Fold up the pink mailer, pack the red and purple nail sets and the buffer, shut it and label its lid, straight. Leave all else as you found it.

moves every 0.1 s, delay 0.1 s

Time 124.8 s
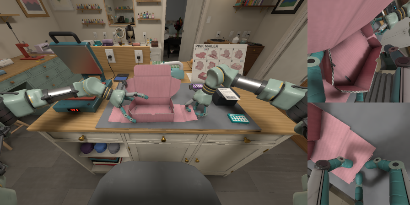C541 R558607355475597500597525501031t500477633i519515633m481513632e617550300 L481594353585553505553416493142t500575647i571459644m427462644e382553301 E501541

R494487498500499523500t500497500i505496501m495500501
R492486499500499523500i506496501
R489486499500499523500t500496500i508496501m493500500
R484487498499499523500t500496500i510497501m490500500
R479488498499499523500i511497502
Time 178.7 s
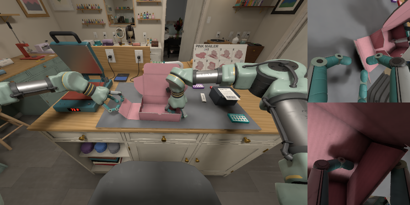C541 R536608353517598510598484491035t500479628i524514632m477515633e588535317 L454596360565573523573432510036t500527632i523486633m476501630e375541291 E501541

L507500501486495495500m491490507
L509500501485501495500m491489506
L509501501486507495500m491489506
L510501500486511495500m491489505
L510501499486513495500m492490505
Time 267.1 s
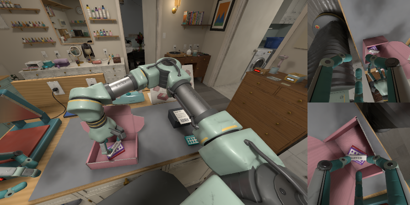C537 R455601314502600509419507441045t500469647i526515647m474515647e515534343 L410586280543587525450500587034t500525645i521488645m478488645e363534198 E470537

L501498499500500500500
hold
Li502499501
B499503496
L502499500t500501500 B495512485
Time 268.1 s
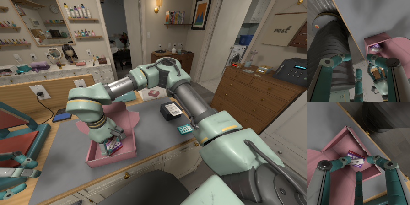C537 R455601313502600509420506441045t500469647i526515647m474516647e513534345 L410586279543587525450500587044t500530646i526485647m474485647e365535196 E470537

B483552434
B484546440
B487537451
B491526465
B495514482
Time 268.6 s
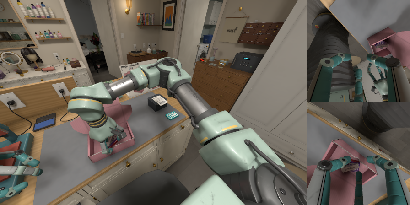C537 R456601315502600509420507441045t500469647i526515647m474516647e516535346 L410587281544586525450500587044t500530646i526485647m474485647e366535199 E470537

hold
hold
hold
hold
hold
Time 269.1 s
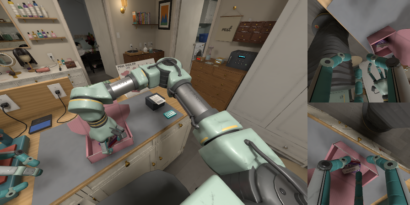C537 R455601314502600508419506441045t500469647i526515647m474516647e515534343 L410586280543587525450500587044t500530646i526485647m474485647e363534198 E470537

hold
hold
hold
hold
E510502
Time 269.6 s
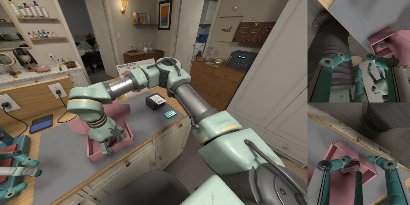C537 R455601314502600509419507441045t500469647i526515647m474516647e515534343 L410586280544586525450500587044t500530646i526485647m474485647e363535198 E470537

E535507
E567514
E591519
R501499499 E597520
E580516
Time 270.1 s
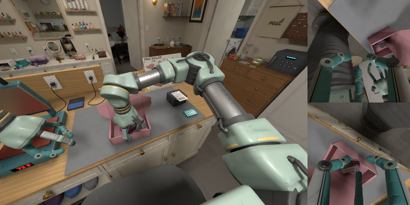C540 R480600324504600508406507466045t500469647i526515647m474516647e546533336 L427585304549586512476500597044t500530646i526485647m474485647e360533238 E486540

E550510
hold
hold
hold
hold
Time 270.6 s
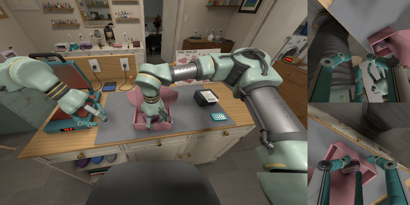C543 R502599327506600507401507488045t500469647i526515647m474516647e568532323 L446584319550586501499500600044t500530646i526485647m474485647e365533270 E499543

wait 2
R508497498501495502500
R515494496502489503500
R524492495503483505500
R528491494504480506500
R531491494505478507500
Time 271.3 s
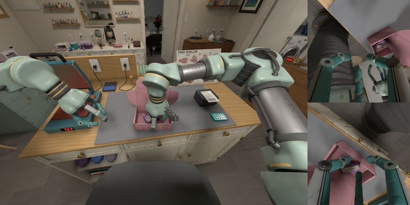C543 R507598326501600509403504476045t500469647i526515647m474516647e574532322 L446584319550586501499500600044t500530646i526485647m474485647e365533270 E499543

R532491494505477507500
R532490494505476507500
R532490493504476507500 L500499499
R532490493504476507500
R533491493504476507500
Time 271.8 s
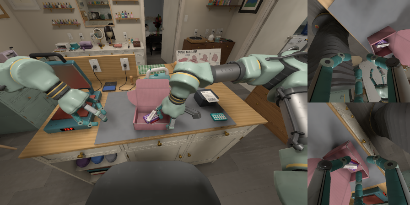C543 R518594324487598514416497446045t500469647i526515647m474516647e594532315 L446584319550586501499500600044t500530646i526485647m474485647e365533270 E499543

R533491494505476507500
R533491494505476508500
R532491494505476508500
R532491494504476507500
R531490495505476507500
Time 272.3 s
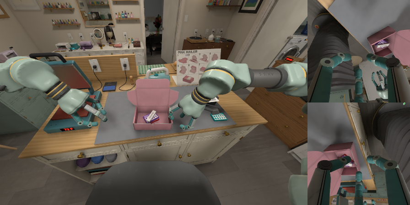C543 R531591322472595514439494421045t500469647i526515647m474516647e614536302 L446584319550586501499500600044t500530646i526485647m474485647e365533270 E499543

R531490495505477507500
R530490496505477508500
R529490498504477508500m500499500
R527488502504477508500
R525486506505477509500t500501500i498499500m501499500
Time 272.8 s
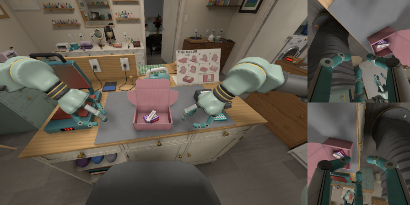C543 R542587320459591508468495405045t500470647i526515647m474515647e629540287 L446584319550586501499500600044t500530646i526485647m474485647e365533270 E499543

R520484513504478511500i499499500
R513482520503480512500i499499500
R501479533502485514500t500501500m501500500e493500511
R489476544501490514500i499499500
R479475553499495515500t500504499i494497498m505497498
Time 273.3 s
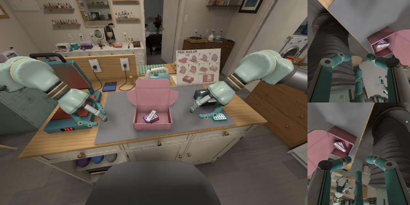C543 R547580328444583499496496400042t500471647i525514647m475515647e633543282 L446584319550587501499500600044t500530646i526485647m474485647e365533270 E499543

R473474557498498515500t500502500i498499500m502499500
R469475559497500515500t500504499i495497498m505497498
R468474559497501514500t500501501i501501501m500500501
R468474559497502514500t500503499i496498499m503498499
R467476558497502514500t500499500i501501501m499501501
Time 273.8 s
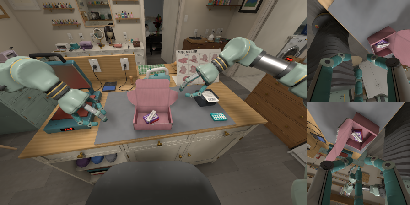C543 R536570352428570495500492400034t500474646i521512646m478512646e621543297 L446584319550587501499500600044t500530646i526485647m474485647e365533270 E499543

R462485551497501513500
R457495541498501511500t500499501
R456508525
R460515511500501504500
R467517501
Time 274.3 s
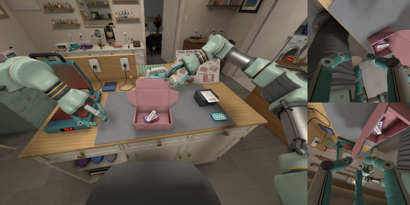C543 R520567369419558493500488401035t500474647i522513647m478513646e603545312 L446584319550586501499500600044t500530646i526485647m474485647e365533269 E499543

R475515497
R485510497
hold
hold
Rt500505500i497498500m503498500
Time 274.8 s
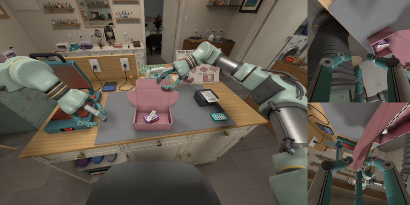C543 R512572370418557493500489401035t500474647i522513647m478513646e599549315 L446584319550586501499500600044t500530646i526485647m474485647e365533270 E499543

Ri496497500
Rt500506500i496497500m504498500
Rt500506500i496497500m504498500
Rt500505500i495498500m504498500
Rt500506500i495498500m504498500
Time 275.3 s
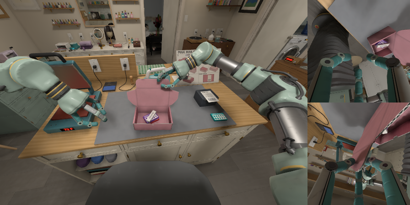C543 R512572370418557494500489401023t500482647i517509647m482511646e599549315 L446584319550586501499500600044t500530646i526485647m474485647e365533270 E499543

Rt500506500i495498500m504497500
Rt500506500i495497500m504497500
Rt500506500i495497500m504497500
Rt500506500i495497500m504498500
Rt500501499i495497499m504498500
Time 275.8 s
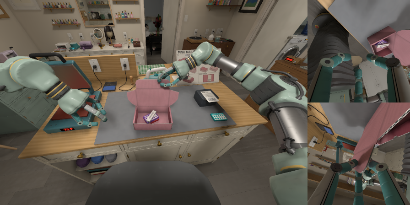C543 R512572370418557494500489401009t500490647i510506647m487507647e599549315 L446584319550586501499500600044t500530646i526485647m474485647e365533270 E499543

Ri500499499m505497500
Rm505496500
Rm505496499
Ri500499500
Rt500513493i484491491m516490489
Rt500525484i471483477m528483475
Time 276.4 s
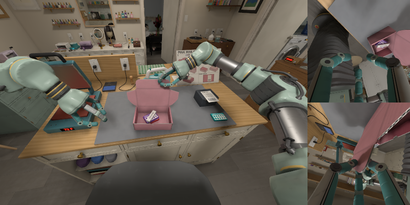C543 R512572370418557494500489401005t500488647i510506646m492505647e599549315 L446584319550586501499500600044t500530646i526485647m474485647e365533270 E499543

Rt500532476i465480464m535479462
Ri467480465m534479464
Rt500530478i467480466
R501499499
R501499500
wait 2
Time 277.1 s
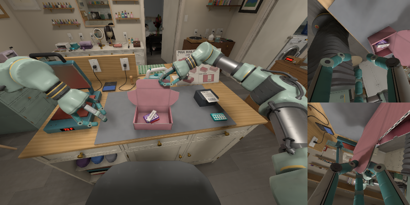C543 R512572370418557494500489401000t500491645i505504644m496504645e599549315 L446584319550586501499500600044t500530646i526485647m474485647e365533270 E499543

R501498500
hold
hold
hold
R501499499
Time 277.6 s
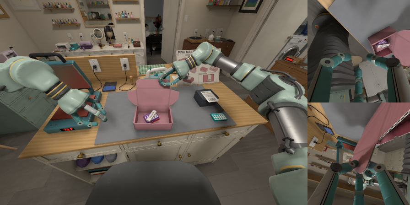C543 R512572371418557494500489401000t500491645i505504644m496504645e598549315 L446584319550586501499500600044t500530646i526485647m474485647e365533270 E499543

hold
R501499500
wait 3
R501499496506500500500
R501500493512500500500
R501501490518500500500
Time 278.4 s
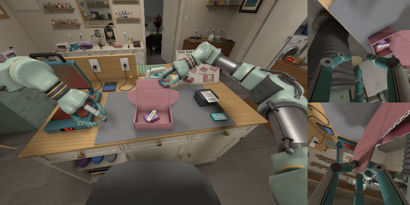C543 R512572371418557494500490401000t500491645i505504644m496504645e598549315 L446584319550586501499500600044t500530646i526485647m474485647e365533270 E499543

R501502488522500500500
R501502488524500500500
R501503488525500500500i468480467
R501504488526500500500
R500506488526500500500e522507484
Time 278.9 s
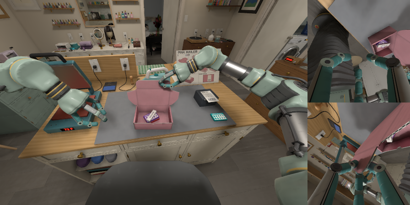C543 R512572368418557511500519402000t500491645i504505644m495504645e607551310 L446584319550586501499500600044t500530646i526485647m474485647e365533270 E499543

R500508488526500500500
R500510487525500500500
R500512487525500500500
R500515487525500500500t500531477
R500517488525500500500
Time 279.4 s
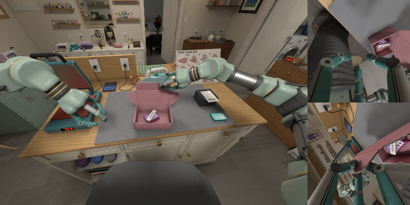C543 R512573364418549530500552415000t500490646i503505644m494502645e615554304 L446584319550586501499500600044t500530646i526485647m474485647e365533270 E499543

R500520489524501500500
R500522491524501499500
R500523492524501499500
R500521493524500500500
R500520493524500500500
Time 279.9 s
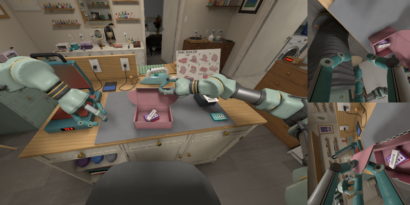C543 R512578361418535546500579439000t500490646i504502644m495502645e621561299 L446584319550586501499500600044t500530646i526485647m474485647e365533271 E499543

R500521495524500500500
R500521497524500500500
R500522499524500500500e494555484
R500522502524501500500e490557483
R500523506524501499500e488556482
